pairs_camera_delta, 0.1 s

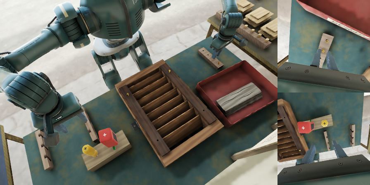R -202 97 500, 8 48 87, -85 48 -19, 56. L 415 -201 860, 8 49 87, -81 54 -23, 20. Base. Camera 743, -8 -49 -87

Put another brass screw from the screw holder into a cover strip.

R: position x=+0 y=+0 z=+0 | L: position x=+1 y=+4 z=+6 | base forward=+0 left=+0 turn_left=+0.0
